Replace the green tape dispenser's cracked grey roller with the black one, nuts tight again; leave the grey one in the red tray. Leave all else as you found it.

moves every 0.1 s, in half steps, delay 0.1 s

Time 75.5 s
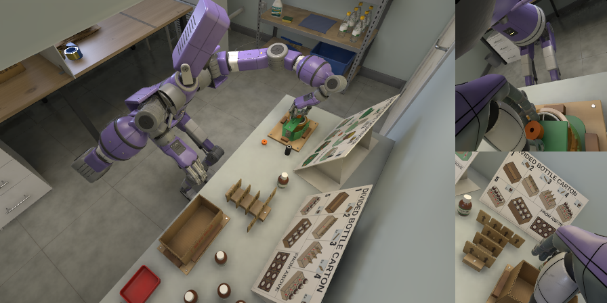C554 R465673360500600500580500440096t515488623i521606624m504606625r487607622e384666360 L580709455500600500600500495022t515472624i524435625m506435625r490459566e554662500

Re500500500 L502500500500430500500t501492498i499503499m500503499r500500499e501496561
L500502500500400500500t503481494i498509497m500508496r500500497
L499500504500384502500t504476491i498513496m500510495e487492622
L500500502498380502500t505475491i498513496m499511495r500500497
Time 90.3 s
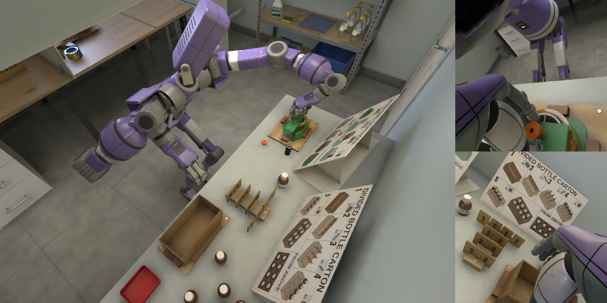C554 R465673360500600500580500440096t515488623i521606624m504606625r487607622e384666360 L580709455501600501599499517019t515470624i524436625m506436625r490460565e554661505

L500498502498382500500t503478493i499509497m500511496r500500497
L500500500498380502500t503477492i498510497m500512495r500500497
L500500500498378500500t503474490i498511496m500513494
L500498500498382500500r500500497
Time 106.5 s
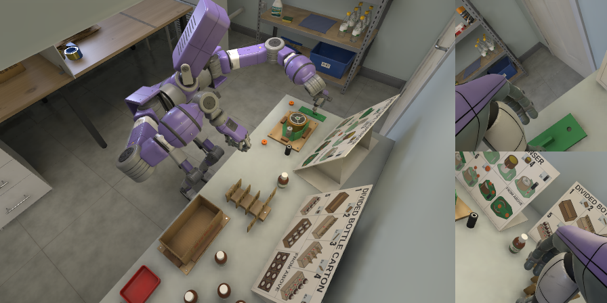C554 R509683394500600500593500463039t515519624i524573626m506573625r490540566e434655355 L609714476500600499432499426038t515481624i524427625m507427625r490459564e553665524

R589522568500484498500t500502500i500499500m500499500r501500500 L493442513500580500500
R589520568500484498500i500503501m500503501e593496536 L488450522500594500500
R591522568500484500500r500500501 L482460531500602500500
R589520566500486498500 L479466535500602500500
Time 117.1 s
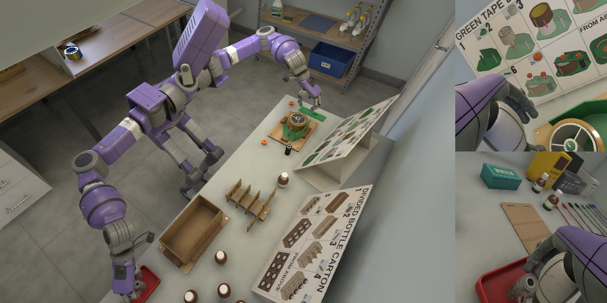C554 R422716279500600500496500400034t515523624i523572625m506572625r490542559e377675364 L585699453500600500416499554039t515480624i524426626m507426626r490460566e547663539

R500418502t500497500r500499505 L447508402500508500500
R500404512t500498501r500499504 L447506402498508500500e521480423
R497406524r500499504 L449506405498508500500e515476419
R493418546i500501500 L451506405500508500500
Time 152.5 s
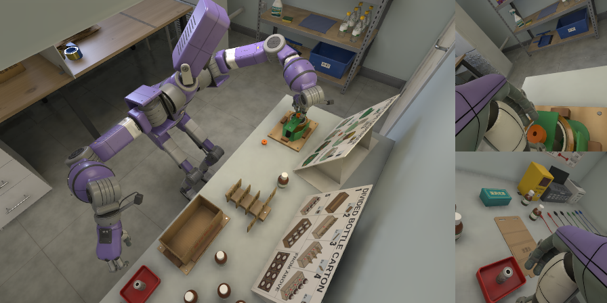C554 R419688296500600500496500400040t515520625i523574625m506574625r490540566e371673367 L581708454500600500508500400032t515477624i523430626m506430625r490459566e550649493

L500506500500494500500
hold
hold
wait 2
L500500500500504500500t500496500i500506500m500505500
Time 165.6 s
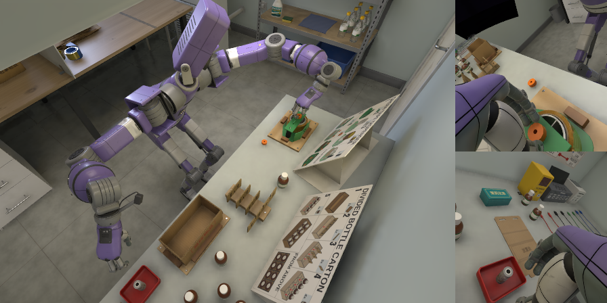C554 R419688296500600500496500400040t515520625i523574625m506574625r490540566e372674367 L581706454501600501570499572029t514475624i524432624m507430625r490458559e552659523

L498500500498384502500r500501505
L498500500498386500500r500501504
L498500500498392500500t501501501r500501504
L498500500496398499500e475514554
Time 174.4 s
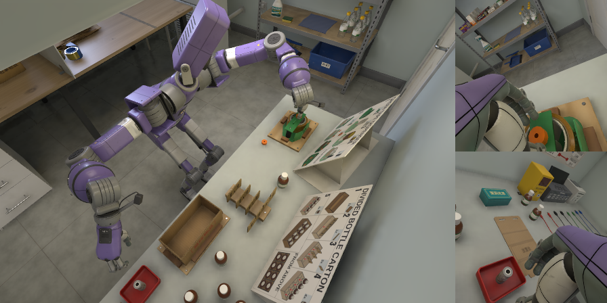C554 R419688296500600500496500400040t515520625i523574625m506574625r490540566e372674367 L580707454500600500489500401033t515477624i524429625m507429625r490460566e550649497

L502520500502454500500e499512475
L500516502500480500500e500504490
L500506500e500502498
hold
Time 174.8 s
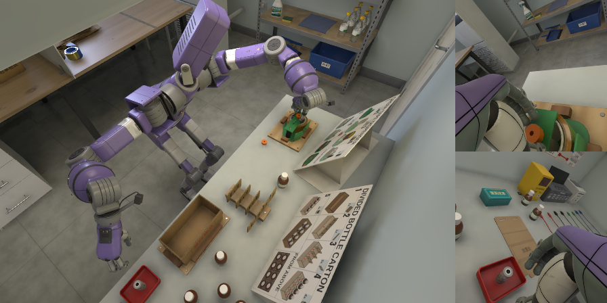C554 R419688296500600500496500400040t515520625i523574625m506574625r490540566e372674367 L581709454500600500511500401033t515477624i524429625m507429625r490460566e550650493

hold
hold
hold
L500500500500504500500t500495500i500504500m500505500
L500500500500508500500
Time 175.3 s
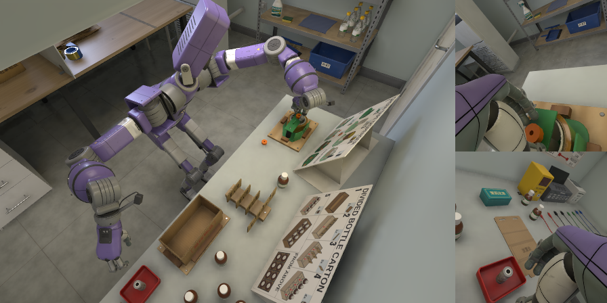C554 R419688296500600500496500400040t515520625i523574625m506574625r490540566e372674367 L581710454500600500510500400031t515476624i524430625m507430625r490460566e550651493

Li500504500m500505500
L500500500500504500500t500501500i500504500m500505500
L500500500500516500500i500504500
L500500500500536500500t500498499i500499500m500501499
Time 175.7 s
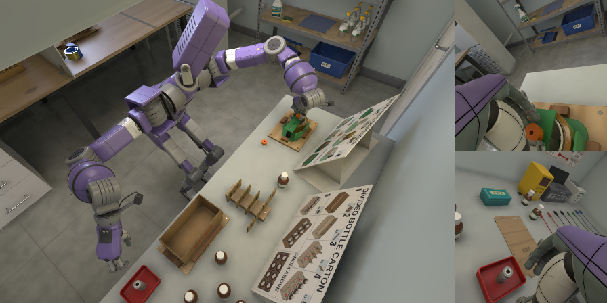C554 R419688296500600500496500400040t515520625i523574625m506574625r490540566e372674367 L581710454500600500503500400024t515475624i524436625m507436626r490460566e550650494

L500500500500568500500t500492498i499501499m500503498r500500499
L500500500500596500500t501487497i499503499m499505498r500500497e498478555
L498500500500610500500t500486497i499505499m499506498
L498500500500612500500t500486497i500505499m500508497r500500497
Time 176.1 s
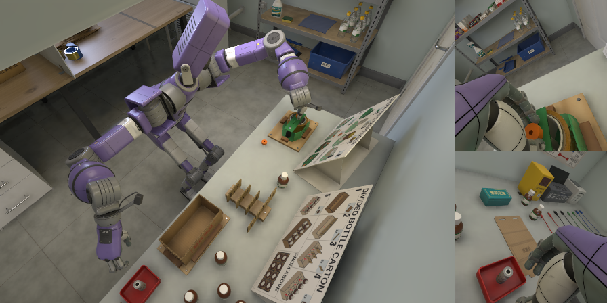C554 R419688296500600500496500400040t515520625i523574625m506574625r490540566e372674367 L581710454500600500444500417019t517471624i523437624m506436625r490460563e550647504

L498500500500616500500t499485496i500505498m500510496r500500497e505526603
L498500502498614500500t499484495i499506498e505554611
L500500502498614502500r500500497e499568614
L500500502500612500500t498484495
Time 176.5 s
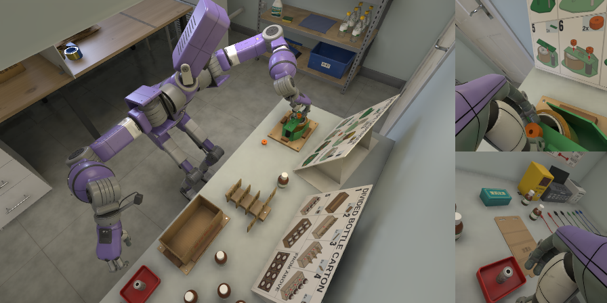C554 R419688296500600500496500400040t515520625i523574625m506574625r490540566e372674367 L580710454500600500401500486018t517470624i523438624m506436625r490460560e550655526

L502500502500612500500r500499497
L502500502498612500500
L504500503498608502500
L503500505498600502500t497484495m500510496r500499499
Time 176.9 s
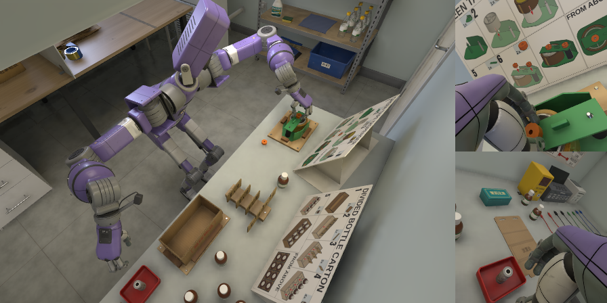C554 R419688296500600500496500400040t515520625i523574625m506574625r490540566e372674367 L580710454500600501421500562018t517470624i523438624m506436625r490459557e545664543

L504500503498596502500
L504500503498594502500
L504500503500596502500r499499499e509502483
L504500501500598502500
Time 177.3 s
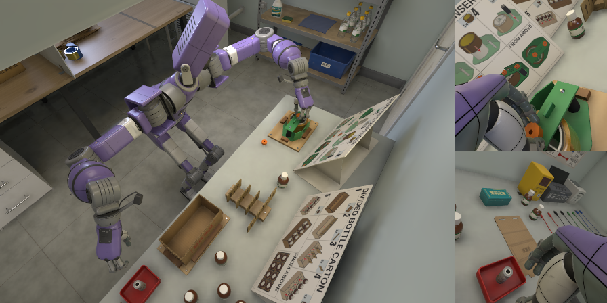C554 R419688296500600500496500400040t515520625i523574625m506574625r490540566e371673367 L580710454501600501480499598018t517470624i523438624m506436625r490458556e545667544

L504500501500598502500e525498446
L504502501500604502500
L504500501500612502500e536496407
L504502499500614502500
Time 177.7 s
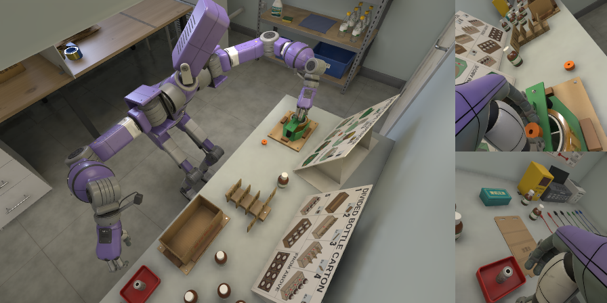C554 R419688296500600500496500400040t515520625i523574625m506574625r490540566e371673367 L580710455501600500552499585018t517470624i523438624m506436625r489457555e551666531

L504500499502614502500t496484495
L502502498502614502500t494485495m500508497e518496373
L500502498502608502500
L500500498502570500500
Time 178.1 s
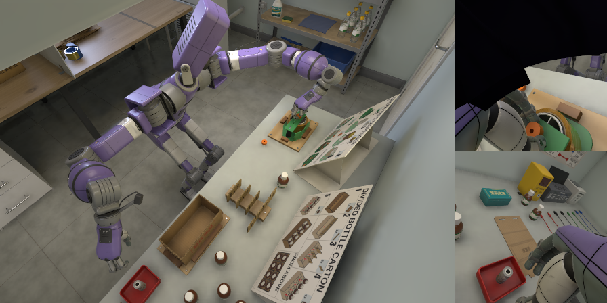C554 R419688296500600500496500400040t515520625i523574625m506574625r490540566e372674367 L581710455500600499598500522018t519469624i523436625m506436625r489457555e555666508

L498500498504528501500t491486495m500510496
hold
hold
hold
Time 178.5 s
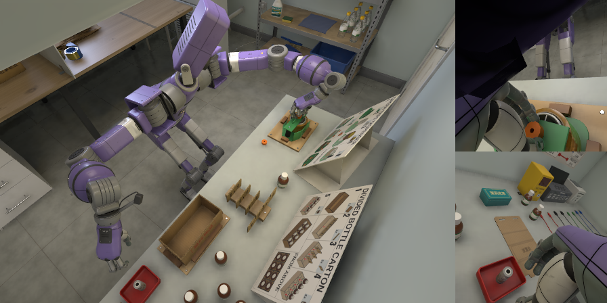C554 R419688296500600500496500400040t515520625i523574625m506574625r490540566e372674367 L580710454500600500600500510018t515470624i523436625m506436625r489457555e555666503

hold
L500500498500530500500e495486473
Re500500500 L500502498500558500500e488458447
L500500498500560500500e482446444
L502498500500536500500i499509497m500508497
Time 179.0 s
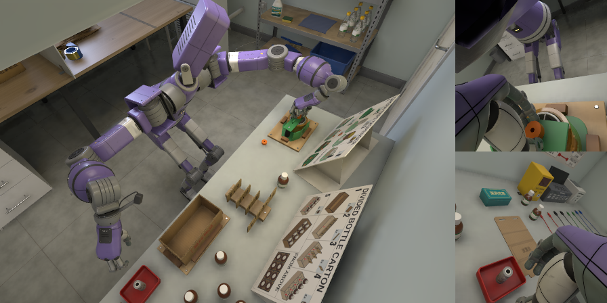C554 R419688296500600500496500400040t515520625i523574625m506574625r490540566e372674367 L580710454500600500599500485019t515470624i523435625m506437625r489457555e553659495

L502500502
hold
Lt500486496i499510497m501506498
Lt500491497i499507498m501504498
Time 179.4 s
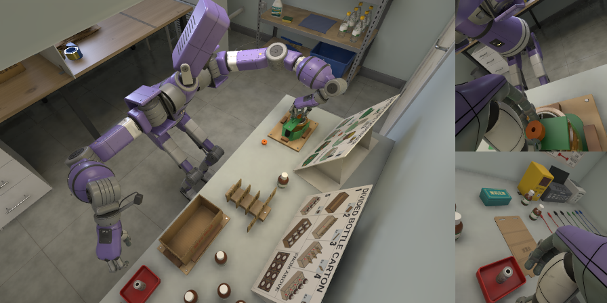C554 R419688295500600500496500400040t515520625i523574625m506574625r490540566e372674367 L580710454500600500597500475017t512470623i523435625m506438625r489457555e553658494

L501500504500494500500t500498500i500502500m500501500
L503498505500486500500t500501500i500499500m499499500
L504488503500474500500t500501500i500498500m499498500
L502480502500456500500t500501500i500498500m500498500e501486529
L500482502500426498500t500502500i500498500m500498500e506492562
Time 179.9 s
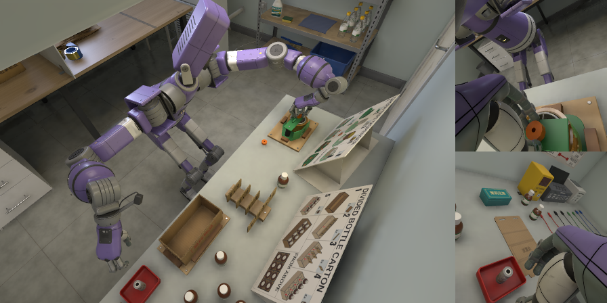C554 R419688296500600500496500400040t515520625i523574625m506574625r490540566e372674367 L581708454500600500599500488022t512471624i523433625m505435625r489457555e553657497

L500492502500398500500t500504500i500497500m500498499e505504601
L500498502500384502500t501504500i500498500m500495500r500502504e501520624
L498498502500384502500t502503500m501496500r501503506
L498496500498382500500t503502501m501497501r501503507
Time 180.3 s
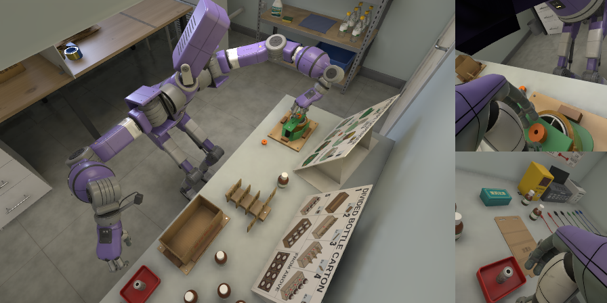C554 R419688296500600500496500400040t515520625i523574625m506574625r490540566e372674367 L581707455500600501583499555029t512475624i523430625m505432625r489458558e553659520

L498494500496384499500i500499500r501501506e471516619
L498496500496384499500m500499500
L500498500496388501500r500499503
L498500498496398501500
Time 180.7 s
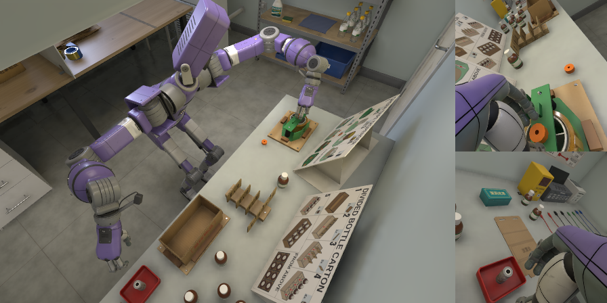C554 R419688296500600500496500400040t515520625i523574625m506574625r490540566e372674367 L580707455500600502516498599032t514477625i523430625m506430625r490460565e546661540

L498502498498404500500e480510543
L498508498498408500500e492522523
L498514498498404500500e503532507
L500516498498414500500e510526492
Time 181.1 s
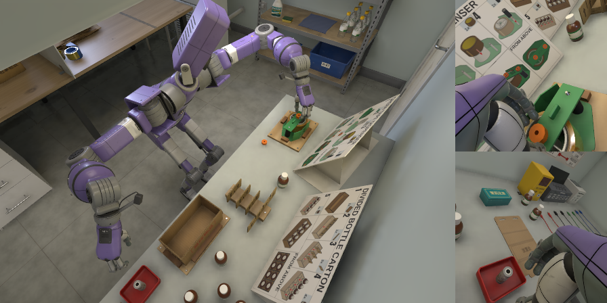C554 R419688296500600500496500400040t515520625i523574625m506574625r490540566e372674367 L580708454499600501450499586032t515477625i523430625m506430625r490460566e544665545

L502508498498448498500e508514489
L502502498498482498500
L500500500
L500500500500500500500
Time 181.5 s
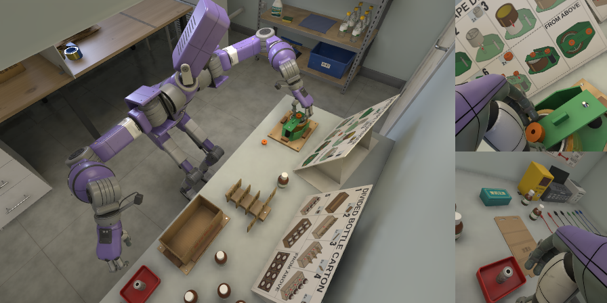C554 R419688296500600500496500400040t515520625i523574625m506574625r490540566e372674367 L580710454500600499425501566032t515477625i523430625m506430625r490460566e545667544

hold
L500500500t500495499i500502500m500503500
L498500500502506500500t500494499i500504500m500504500
L498500500502508500500t500495500m500504500
Lt500501500i500504500m500505500
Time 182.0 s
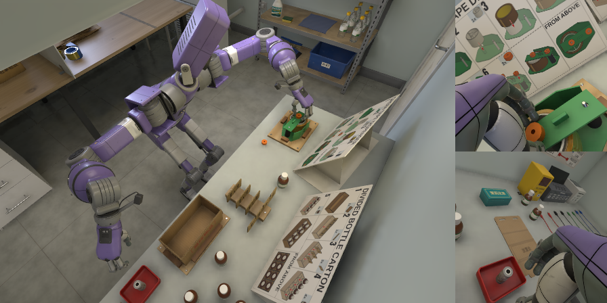C554 R419688296500600500496500400040t515520625i523574625m506574625r490540566e372674367 L580710454500600500427500568026t515473624i523432625m506433625r490460566e545667544

L500500500500506502500i500504500m500504500
L500500500500520500500m500503500
L500500500500536500500t501495499i500500499m500501499
L500500502500554500500t501488498i500502499m500504498r500500498
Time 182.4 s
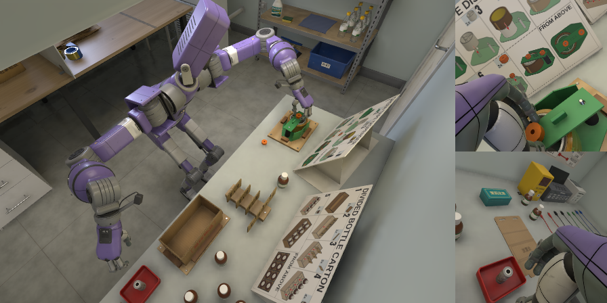C554 R419688296500600500496500400040t515520625i523574625m506574625r490540566e372674367 L580710454500600501434500575023t514475624i523436625m506436625r490460566e545667545

L500500502500566500500t502483495i499505498m500506497r500500497
L502500500500570500500t501482495i499508498m500508497
L500500498500564500500t499484495i499509498m500509497r500500497
L500500498498538500500t496485495m500508497r500500497
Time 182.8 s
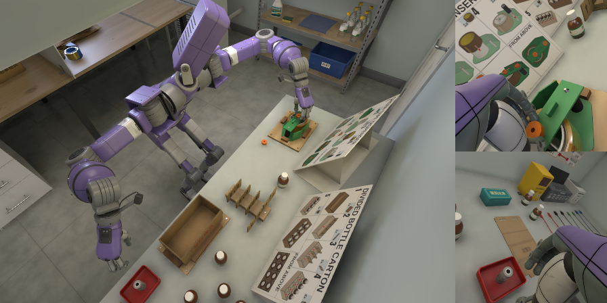C554 R419688296500600500496500400040t515520625i523574625m506574625r490540566e372674367 L580710454500600501474499597018t520470624i523435625m506438624r490459563e546669544

L498500500498514500500t493484495m500506498
Lr500500497
hold
L498500500502512500500t491484494r500499497e503494494
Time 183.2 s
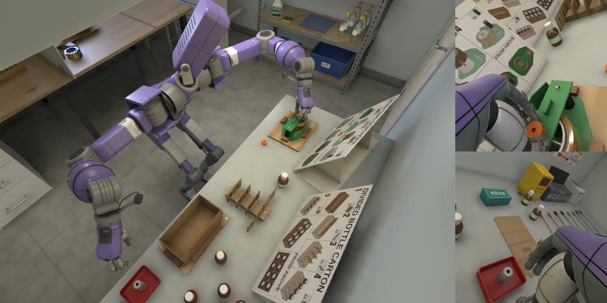C554 R419688296500600500496500400040t515520625i523574625m506574625r490540566e372674367 L580710454500600500485500599018t521470624i524435625m505439624r490459560e546669544

L498500500502548500500
L500500500500568500500t490484495m501506497r500499498
L502500500498548500500
L500500500500520500500
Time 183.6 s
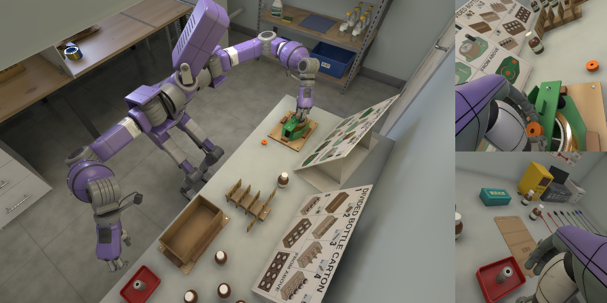C554 R419688296500600500496500400040t515520625i523574625m506574625r490540566e371673367 L580710454500600500516500599018t517470624i524436625m505438625r490458557e548669539

L498500500r499499499
hold
Lt495490497i499505498m500504498r500499500
L498502500t499498500i500501500m500501500r501501500
Lt500501500i500499500m500499500r501501501
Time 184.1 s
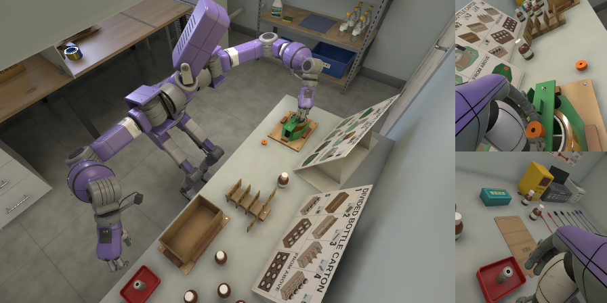C554 R419688296500600500496500400040t515520625i523574625m506574625r490540566e371673367 L580710454500600500519500598019t517471624i524435625m505438625r490457556e548669538

Lt500501500i500499500m500498500
Lt500501500i500498500m500498500
L500502500t500501500i500498500m500498500
L500496500i500498500
L500482500i500498500
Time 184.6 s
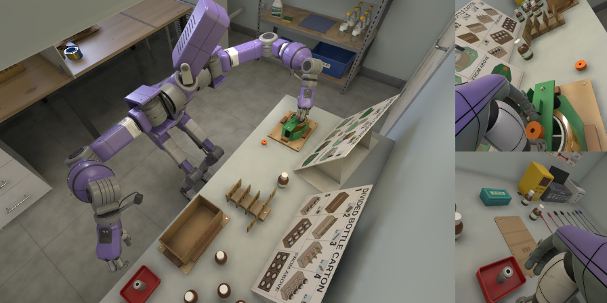C554 R419688296500600500496500400040t515520625i523574625m506574625r490540566e371673367 L580710454500600500520500598023t517473624i524434625m505435625r491458557e548669538

L493466495500494500500
Re500502500 L469460482500472500500t499500500m500499500r500500501e491478515
L443470469502450500500t499501500m501498500r500501505
L423488457502438500500t498501500r500501505
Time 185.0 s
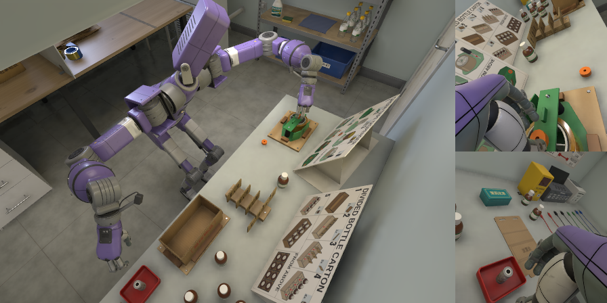C554 R419688296500600500496500400040t515520625i523574625m506574625r490540566e372674367 L576704452500600501507499600025t517473624i524432625m505434625r491458557e547666541

L412502449500432500500r500501506
L405508445498428500500r500501505
L407508446498430500500e515466454
L409508446498432502500e519452422
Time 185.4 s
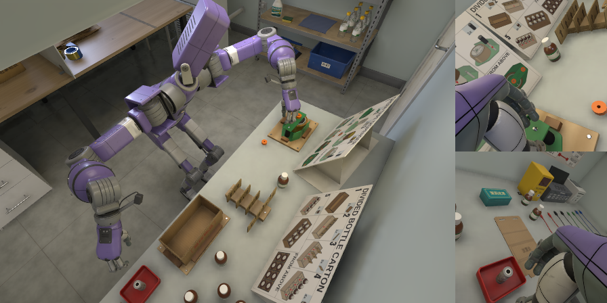C554 R419688296500600500496500400040t515520625i523574625m506574625r490540566e372674367 L558704441500600501460499591027t515474624i524432625m506432625r491460565e548661536

L414508449498434502500e519452398
L429506458498444500500
L447504468498458500500
L471502482500476500500
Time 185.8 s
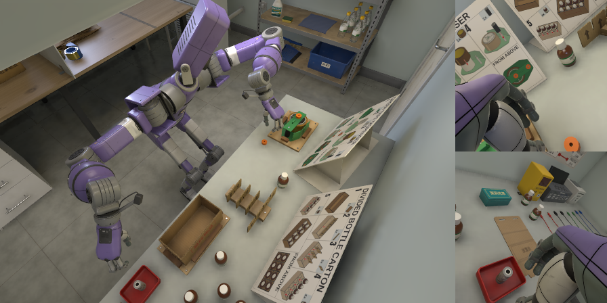C554 R419688296500600500496500400040t515520625i523574625m506574625r490540566e372674367 L541705431500600500425500566027t515474624i524432625m506432625r491460566e552653516

hold
hold
hold
hold
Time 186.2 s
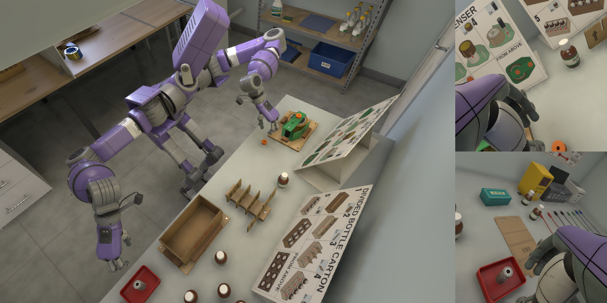C554 R419688296500600500496500400040t515520625i523574625m506574625r490540566e372674367 L539705430500600500421500561027t515474624i524432625m506432625r491460566e552652514

L500530500t500505500i500495500m500495500
L500560500500500502500
L500580500e510538490
L498582500e510536490
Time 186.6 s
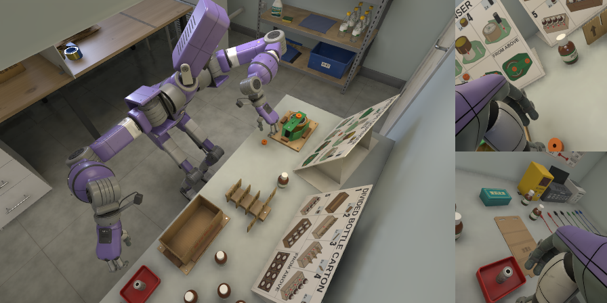C554 R419688296500600500496500400040t515520625i523574625m506574625r490540566e372674367 L539713430499600500421499561035t515478624i524428625m506428625r491460566e553657513

L498570500e508530489
L498550500
L500534500
L500520500
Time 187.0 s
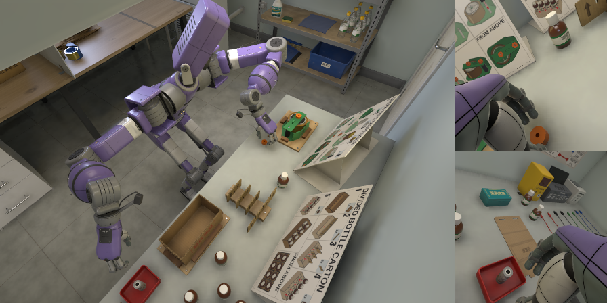C554 R419688296500600500496500400040t515520625i523574625m506574625r490540566e372674367 L538726430499600500421499561036t515479624i524427625m506428625r491460566e554662511

L500510500
hold
hold
hold
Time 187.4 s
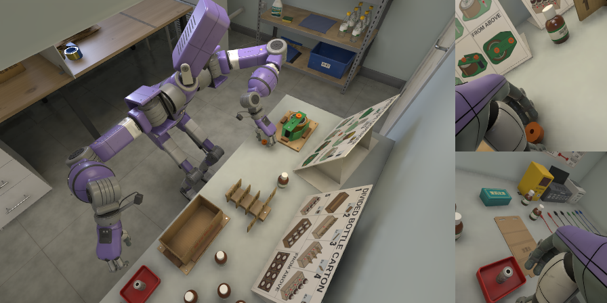C554 R419688296500600500496500400040t515520625i523574625m506574625r490540566e372674367 L538728430499600500421499561036t515479624i524427625m506428625r491460566e555663511

Lt500494500i500504500m500505500
Li500510500m500510500
Li500510500
Lt500496500i500504500m500504500
Lt500501500m500499500
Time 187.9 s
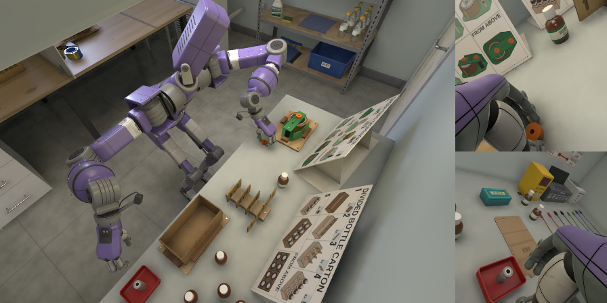C554 R419688296500600500496500400040t515520625i523574625m506574625r490540566e372674367 L538728430499600500421499561022t515474624i524436625m506436625r491460566e554663511

Lt500491498i499503499m500504499r499499499
Lt501485496i499507498m500508497r500500497
Lt501488497i499505499m500506498r500500497
L500494500t501487496i499506498m499507497r500500497
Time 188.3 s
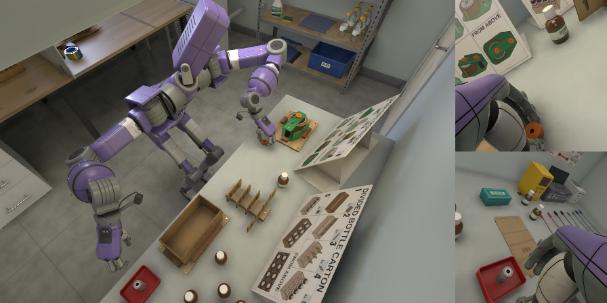C554 R419688296500600500496500400040t515520625i523574625m506574625r490540566e372674367 L539728430499600500421499561019t516471624i524437625m507436625r490460563e554663511

L500482500498500498500t501485496i499507498m499508497r500500497
L500460500t501483495i499508497m500509496r500500497
L500436500t501482494i499510497m500510496r500500497
L504412501500498500500t501481494m500511496r500499497e487450514
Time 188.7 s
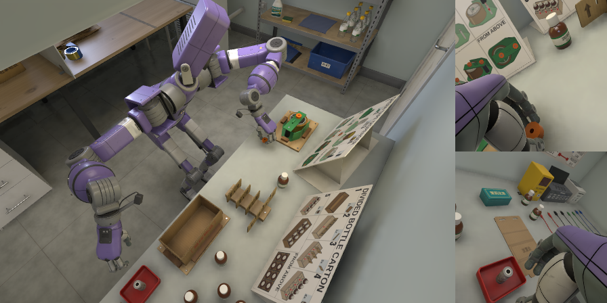C554 R419688296500600500496500400040t515520625i523574625m506574625r490540566e372674367 L539720430500600499421501561018t516471624i524437625m506437625r490460560e554660512

L509398504500494500500t501480494e484446517
L531410510500488500500i498510497r500499498
L565436521500482500500t502479493r500499498e496502534
L590466527502478500500t502477492i498511497m499512495
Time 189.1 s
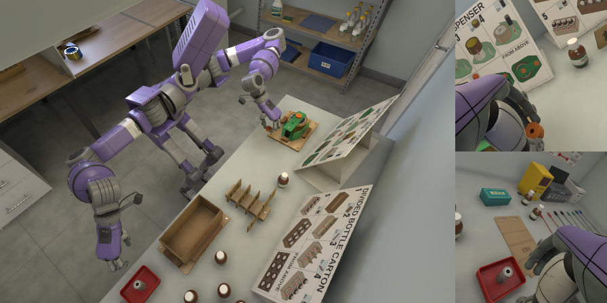C554 R419688296500600500496500400040t515520625i523574625m506574625r490540566e372674367 L545702432501600499416501554018t515471624i524438625m506437625r490458557e551653517

L602486532502478500500r500499499
L590496527500480500500t502474490i498512496m499513494
L573500524500484500500i498513495
L548502515500488500500
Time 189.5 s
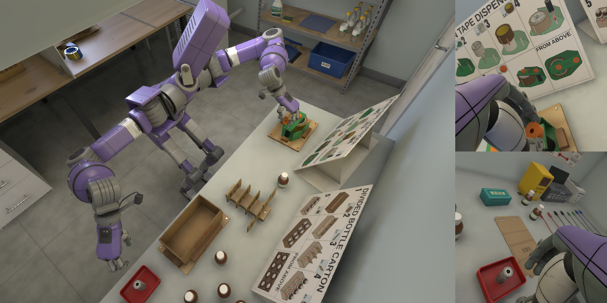C554 R419688296500600500496500400040t515520625i523574625m506574625r490540566e372674367 L564700438500600500409500542017t515470624i524438625m505437625r490457556e551657524

L523502508m500514494
hold
L498500500500500498500
hold
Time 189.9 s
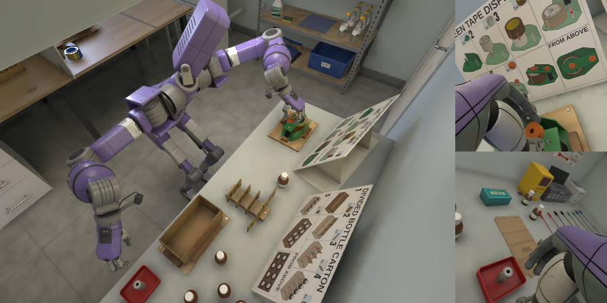C554 R419688296500600500496500400040t515520625i523574625m506574625r490540566e372674367 L567701439500600500408500540017t515470624i524438625m506437625r490457556e551658525

hold
L500520498
L500538498e502508500
L500540498
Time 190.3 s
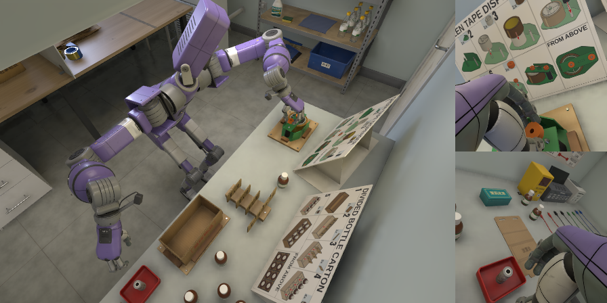C554 R419688296500600500496500400040t515520625i523574625m506574625r490540566e372674367 L567705439500600500408500540017t515470624i524438625m506437625r490457556e552659525

L500526500
L498518500
L500512500500504500500
L500506500500528500500
